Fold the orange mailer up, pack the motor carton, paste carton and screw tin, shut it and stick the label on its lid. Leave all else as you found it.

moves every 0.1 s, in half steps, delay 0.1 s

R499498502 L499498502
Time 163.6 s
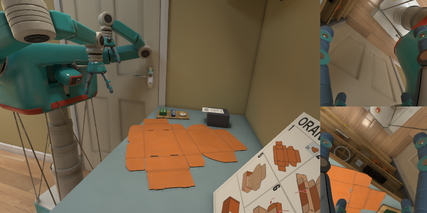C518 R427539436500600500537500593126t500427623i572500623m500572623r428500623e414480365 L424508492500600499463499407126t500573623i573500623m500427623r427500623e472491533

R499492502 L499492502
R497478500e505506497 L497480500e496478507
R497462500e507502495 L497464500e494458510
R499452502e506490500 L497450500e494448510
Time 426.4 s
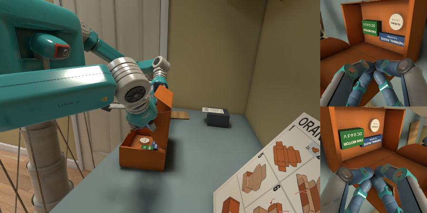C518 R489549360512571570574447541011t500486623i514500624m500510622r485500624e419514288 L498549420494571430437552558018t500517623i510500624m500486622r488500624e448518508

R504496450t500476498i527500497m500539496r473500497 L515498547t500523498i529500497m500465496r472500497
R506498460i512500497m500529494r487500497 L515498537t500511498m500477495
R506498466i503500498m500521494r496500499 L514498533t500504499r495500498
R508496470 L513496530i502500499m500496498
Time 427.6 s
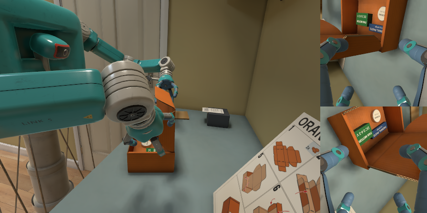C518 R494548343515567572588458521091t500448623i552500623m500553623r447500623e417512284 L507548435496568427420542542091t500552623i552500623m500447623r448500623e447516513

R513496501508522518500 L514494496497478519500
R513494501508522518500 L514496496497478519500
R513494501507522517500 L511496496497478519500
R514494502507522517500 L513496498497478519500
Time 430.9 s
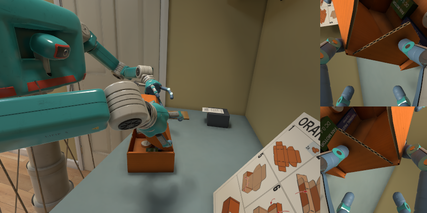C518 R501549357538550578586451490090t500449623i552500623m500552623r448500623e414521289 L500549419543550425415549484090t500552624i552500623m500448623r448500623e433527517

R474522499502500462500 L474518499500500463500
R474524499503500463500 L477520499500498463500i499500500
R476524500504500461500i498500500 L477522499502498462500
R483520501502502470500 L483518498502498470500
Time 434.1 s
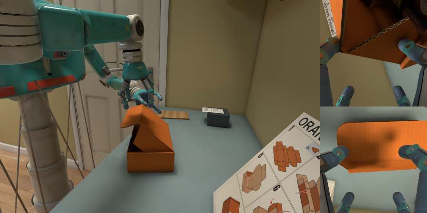C518 R482536377511599505569488572089t500449623i551500623m500552623r448500623e442490308 L493556419560530426442580485090t500552624i552500623m500448623r448500623e414539515

R490544515493498508500 Li498500500
R492548506498500509500
R496540502499500507500
R499532502502500504500
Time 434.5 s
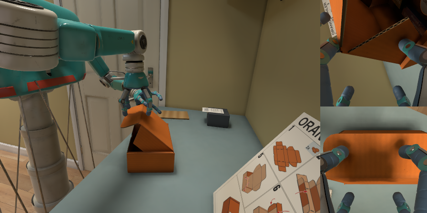C518 R480545380505600500568497573089t500449623i551500623m500552623r448500623e444493316 L493556419560530426442580485090t500552624i552500624m500448623r448500623e414539515

R500530500 Lt500500499
R504528498501500498500
R513526501500500494500
R517526502499500492500
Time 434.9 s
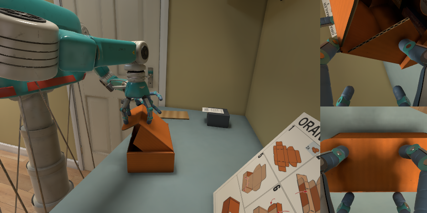C518 R481552380504600501568496573089t500449623i552500623m500552623r448500623e443496317 L493556419560530426442580485090t500552623i552500623m500448623r448500623e414539515

R520524501501500493500
R523520501501500496500r501500500 Li500500499
R521516500500500494500 Li501500500
R514512499499500492500
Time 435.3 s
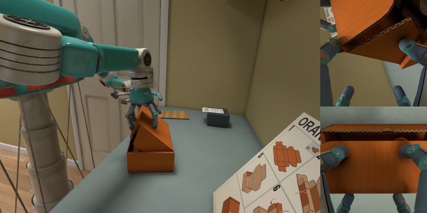C518 R486557381509600501568493573090t500448623i552500623m500552623r448500623e443498319 L493556419560530426442580485091t500552623i551500623m500448623r448500623e414539515

R503512500502500489500i498500500 Lt500499501i501500500
R497508500501500490500
R497504500
hold
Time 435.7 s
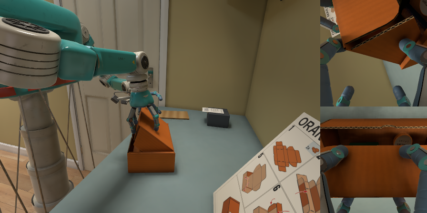C518 R487559381515599500567489573090t500448623i552500623m500552623r448500623e442500318 L493556419560530426442580485091t500552623i552500623m500448623r448500623e414539515

R498500499501500498500
Ri498500500
R500500500 Lt500498500
L500492516
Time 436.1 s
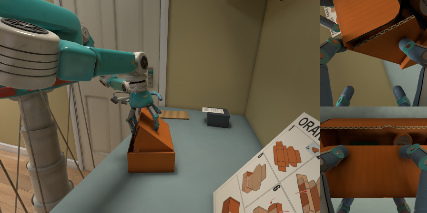C518 R487559381516599501567489573090t500448623i552500623m500552623r448500623e442500318 L493556419560530426442580485091t500552623i552500623m500448623r448500623e414539515

Rt500501501r502500500 L501482548
R496506499501500496500 L500480561506502500500t500500499
R487516497499500489500 L496484547516506500500t500501500
R480526496501500487500t500502500i498500500e492512482 L494486532524508500500
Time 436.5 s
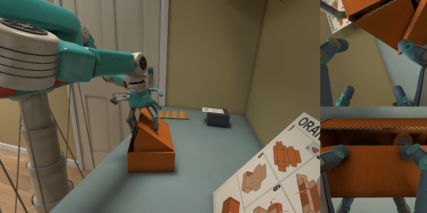C518 R486560381518598501567487573091t500448624i552500623m500552623r448500623e442500318 L493553429559532426442581489089t500551623i552500623m500448623r448500623e414532522

R476530495502500491500 L493488526530508499500
R470526495501500496500 L492490528533510499500
R461518496r504500500 L491488526534512498500
R466518497m500497500 L489488528533510499500
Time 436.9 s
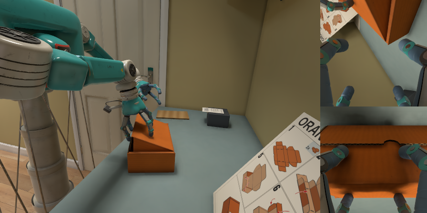C518 R481565380525597501565482574092t500449624i551500623m500554623r446500623e440503314 L492551435555548431443581511090t500552623i552500623m500448623r448500623e420521530

R477522499500500506500t500500499i501500500m500496500r505500500 L489488528533510499500
R489524501r505500500 L489488528533510499500
R496524502t500499500r505500501 L491488529533510499500
R497520500 L491488529533512499500
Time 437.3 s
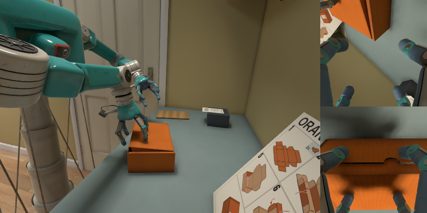C518 R478570380523597502566483574089t500449623i551500623m500552623r447500623e438506313 L490549441551563441446576535090t500552623i552500623m500448623r448500623e425510535

Rr505500501 L491488529533512499500
Rm500500501 L493492520524508500500
Rm500501500 L495494509511504499500
hold
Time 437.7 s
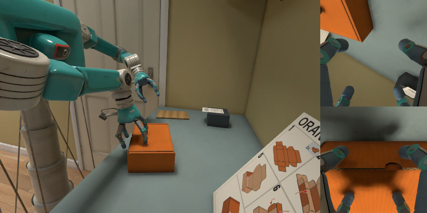C518 R478572380523597501565483574089t500448623i551500623m500550623r448500623e438507314 L488547447548573452450568553090t500552623i552500623m500448623r448500623e430501537

hold
L500498500
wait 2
L500498497
hold
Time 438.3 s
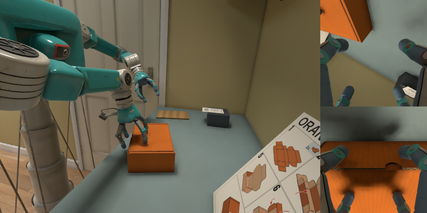C518 R478572380523597501565483574090t500448623i551500623m500551623r448500623e438507314 L488547447548573452450568553090t500552623i552500623m500448623r448500623e430501537

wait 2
Lt500501500i502500500m500499501r498500500
Lt500506501i510500500m500494501r486500499
Lt500511501i528500496m500487501r474500496
Lt500518500i535500491m500483500r466500491
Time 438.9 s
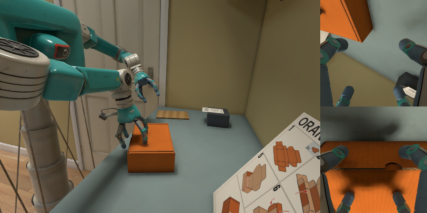C518 R478572380523597501565483574090t500448623i551500623m500551623r448500623e438507314 L488548446548573452450568553093t500553624i554500623m500446623r445500623e430501536

Li531500488m500485499r470500488
Lt500508499i521500488r480500489
Lt500505499i512500491r489500492
Lt500502499
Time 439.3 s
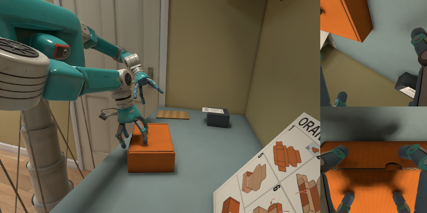C518 R478572380523597501565483574090t500448623i551500623m500551623r448500623e438507314 L488548446548573452450568553126t500570624i590500613m500428623r409500613e430501536

Lr497500497
R500480500t500505500i494500500m500495500r506500500 L507496504507504495500t500489500i501500499m500509500
R501444498r505500500 L521494510516512490500t500487500m500513500
R508426491500498500500m500495500r505500500 L531492513525518487500t500488500m500512500
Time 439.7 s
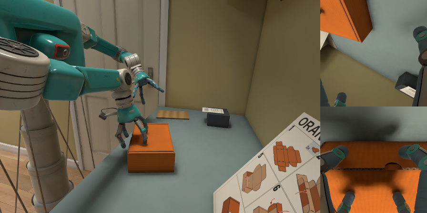C518 R477571380523597501566484574088t500449623i551500623m500551623r451500623e438507313 L489548447548574453451567555126t500570623i596500608m500429623r405500609e431501536

R514438481501492498500i495500500m500495500r505500500 L534494516527520484500t500492500m500511500
R517462478503482497500t500501500i495500500m500495500r505500500 L534494516527520484500t500494500m500512500
R512480484505472497500t500502500i495500500m500495500r505500500 L532492515527520484500t500495500m500512500
R508490488505466497500t500504500i495500500m500495500r505500500 L532492515527520484500t500495500m500511500
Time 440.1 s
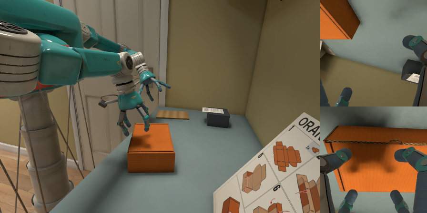C518 R480558377524597504560482578078t500453623i544500623m500545623r456500623e439500308 L496547450551577460468560574099t500557623i596500608m500445623r404500608e436496535

R509494487505464494500t500505500i495500500m500495500r505500500 L532494515527520484500t500494500m500512500
R512496484505464494500t500505500i495500500m500495500r505500500 L534494513527518484500t500493500m500512500
R513496482507464495500t500505500i495500500m500495500r505500500 L534492513527518484500t500492500m500512500
R518494479507464495500t500505500i495500500m500495500r505500500 L532494515526520485500t500492500m500512500
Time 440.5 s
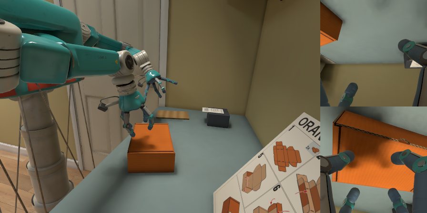C518 R483557374525596514537477590068t500458623i539500623m500539623r462500623e437499302 L504545453555578469486545588078t500550623i596500608m500458623r404500608e440493533

R517494478507466495500t500505500i495500500m500495500r505500500 L532496515526520485500t500492500m500512500
R517494478507466495500t500505500i495500500m500495500r505500500 L532498515526520483500t500489500m500512500
R517494478505464494500t500505500i495500500m500495500r505500500 L532500515526520483500t500488500m500506500
R517496478505464494500t500505500i495500500m500495500r505500500 L532502515526518485500t500488500m500505500
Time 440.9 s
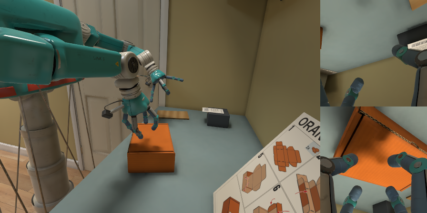C518 R487557369523594525511472595057t500464623i533500623m500534623r467500623e434497296 L512545456560576476505527596055t500540623i596500608m500471624r404500608e443491531

R517496478505464494500t500506500i495500500m500495500r505500500e495490485 L532504515526518485500t500488500
R517496478507464495500t500506500i495500500m500495500r505500500 L531504513527520484500t500497499i499500501m500508498r501500501
R518494479507464495500t500505500i495500500m500495500r505500500 L528506514527520484500t500497500i501500500m500501500r500500501
R518494479505464494500t500506500i495500500m500495500r505500500 L525506511526520485500t500496499i500500501m500504499
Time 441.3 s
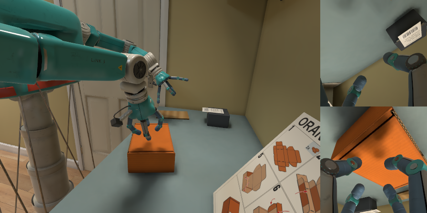C518 R490556364518592535483468593045t500471623i528500623m500529623r472500623e433495293 L520546460566573482521506598036t500526623i596500608m500477623r404500608e446491529

R517494478505464494500t500505500i495500500m500495500r505500500 L523506510526522485500t500491497i497500503m500509496r503500503
R517496478505464494500t500505500i495500500m500495500r506500500 L522506511527522487500t500499500i499500500m500500499r501500500
R517496478505464494500t500505500i495500500m500495500r506500500 L522508511526520488500t500500501m500496501r499500499
R517494480505464494500t500505500i495500500m500495500r506500500 L522508511525520487500i502500498e509496492
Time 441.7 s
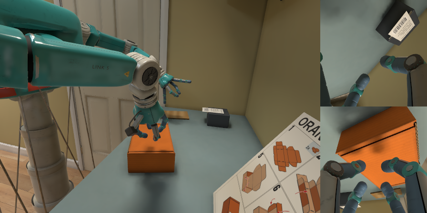C518 R494556360511590543458465584033t500477623i522500623m500523623r478500623e432496292 L525548462571569485536483592024t500521621i594500610m500483621r406500611e447491527

R517494480507464495500t500505500i495500500m500495500r506500500 L521510510526520485500i503500497r497500497
R518494479505464494500t500505500i495500500m500495500r506500500 L522510511526522485500r497500497
R520494477505464494500t500505500i495500500m500495500r506500500 L522510511526522485500
R514494483504472495500t500505500i495500500m500495500r506500500 L522510511526520485500r497500497
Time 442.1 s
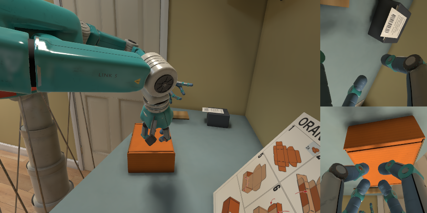C518 R498555355502587549436464568022t500483623i517500623m500518623r484500624e434498295 L531551465575564487547461580032t500523623i593500611m500477623r406500611e449491525

R505496494501486498500t500505500i495500500m500495500r506500500 L521514510527520487500
Rt500505500i495500500m500495500r506500500 L521514510527522487500
Rt500506500i495500500m500494500r507500499 L522514511526522485500
Rt500506500i495500500m500494500r507500499 L522514511525520487500
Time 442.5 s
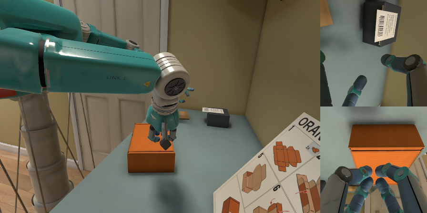C518 R500555353497586550427464558010t500489623i512500623m500513623r491500624e436498299 L536554467580559487553441561033t500523623i593500611m500477623r406500611e451492523

Rt500506500i494500500m500494500r505500499 L522516511525520487500
Rt500506499i494500499m500493499 L522512511526520485500
Rt500505498i496500498m500495498r506500497 L522514511527522487500
Rt500507496i492500496m500491495r510500495 L521514510527522487500
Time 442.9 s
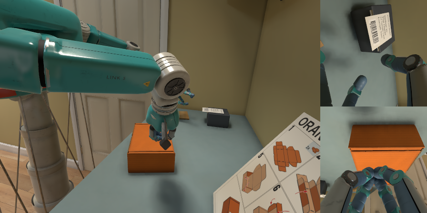C518 R500555353497587550427464558003t500492625i508500624m500509625r493500625e436498298 L542557469584553486554425539033t500523623i593500611m500477623r406500611e452495521

Rt500507496 L522514511526520485500
L522516511526520485500
Rm500492496 L522514511525520487500
L522514511525520487500
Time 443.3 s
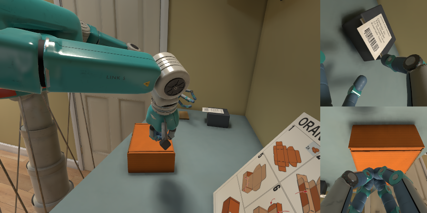C518 R500555353497587550427464558001t500493624i507500624m500508624r494500625e436498298 L547561471586547482550414514033t500523623i593500611m500477623r406500611e452498519

Rr508500495 L522514511526522485500
L515510510520516489500
L506502505510508495500
Rt500506496m500493496r508500496
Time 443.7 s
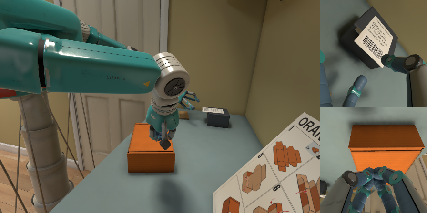C518 R500555353497587550427464558001t500493624i507500624m500508624r494500624e436498298 L552565474588543478542410491033t500523623i593500611m500477623r406500611e452503516

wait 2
Rt500505497r507500496
Ri494500496
L497494500
hold
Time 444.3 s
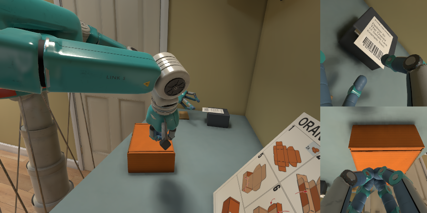C518 R500555353497587550427464558002t500493624i507500624m500508624r494500624e436498298 L552565474588543477541409490033t500523623i593500611m500477623r406500611e452503516

Ri494500497
hold
Rt500505497
L502498501
Rm500494496r506500496 L518512500
L535526496500502500500
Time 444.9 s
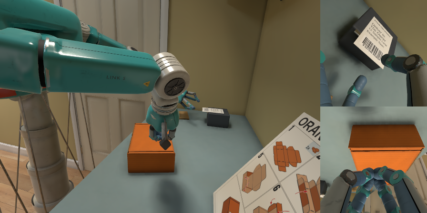C518 R500555353497587550427464558002t500493624i507500623m500508624r494500624e436498298 L552564474588543477541409490033t500523623i593500611m500477623r406500611e453503516

R498498499 L536526495
Rt500504497m500494497r506500497 L534516495
L529506494
L527500494
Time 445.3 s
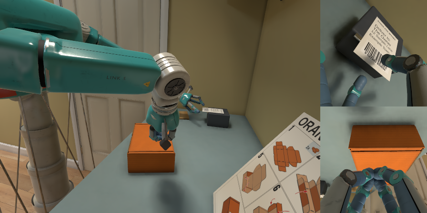C518 R500555353497587550427464558002t500493623i507500623m500508623r494500623e436498298 L560570473587543476541410489033t500523623i593500611m500477623r406500611e455510507

L515498497
L504498498
hold
L497496500
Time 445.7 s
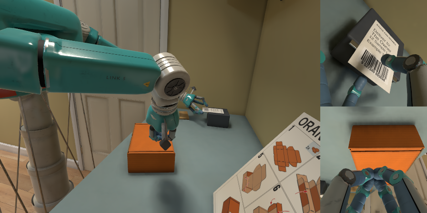C518 R500555353497587550427464558002t500492623i507500623m500508623r494500624e436498298 L564570472587543476542410489033t500523623i593500611m500477623r406500611e456512502

hold
hold
Rr505500497 Lt500495500i503500497m500505500r498500498
hold
Lt500495500m500505500
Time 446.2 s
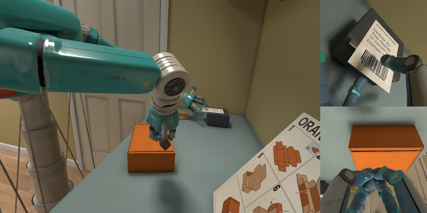C518 R500555353497587550427464558002t500492623i507500623m500508623r494500623e436498298 L564570472587543477542410489029t500521623i593500611m500478623r406500611e456512502

Rt500504498 Lt500495500m500505500
Rm500494497 Lt500495500m500505500
Lt500495500m500505500
Lt500495500m500505500
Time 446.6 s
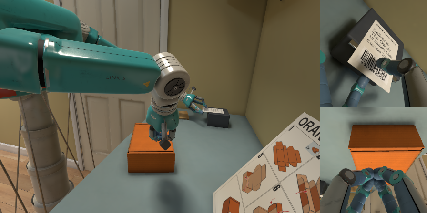C518 R500555353497587550427464558002t500492623i507500623m500508623r494500623e436498298 L564570472587543477541410489017t500515623i593500612m500484623r407500611e456512502

Lt500495500m500505500
Lt500495500m500505500
Lt500495500m500506500
Lt500495500m500506500
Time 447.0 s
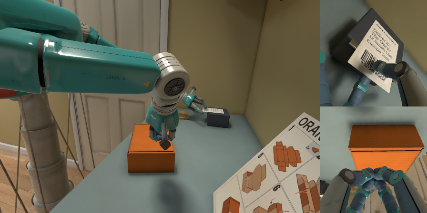C518 R500555353497587550427464558002t500492623i507500623m500508623r494500623e436498298 L564570472587543477541410489006t500509623i593500612m500489624r407500611e456512502

Lt500495500m500506500
Lt500498499m500503499
Rt500503497 Lt500494497i502500498m500509495r498500498
Lt500491494i499500500m500515490r501500501
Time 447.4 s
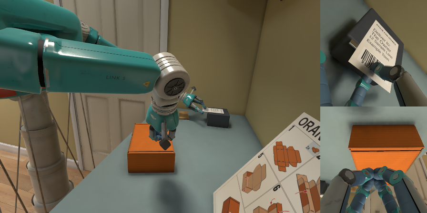C518 R500555353497587550427464558002t500492623i507500623m500508623r494500623e436498298 L564570472587543477541410489000t500505624i593500612m500493624r407500611e456512502

Ri495500497 Lt500488492i497500503m500517488r504500503
Rt500504498 Li496500503m500516490r505500504
Lt500489493i496500503m500516490r505500504
Rt500499501i497500501m500498500r499500501 L497494500r505500504
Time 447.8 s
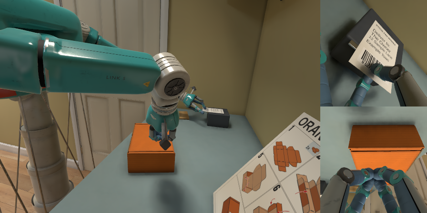C518 R500555353497587550427464558003t500492622i507500623m500508623r494500623e436498298 L564570472587543477541410489000t500504622i588500615m500495623r411500614e456512502

Rt500499500i497500500 L498478499i496500503
Ri497500500 L500462500
Rm500497499 L500452500
L500446500
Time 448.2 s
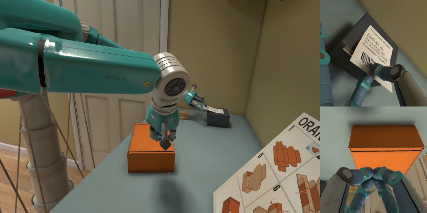C518 R500555353497587550427464558005t500490623i507500625m500509625r492500624e436498298 L565565471587543476541410489000t500504623i585500618m500495623r415500617e458508504

Rt500497499m500499498r499500499 L500440500
Rt500502497i488500493m500489493r508500494 L498436499
Rt500499500i497500499m500496499r501500500 L489436491
L474446478
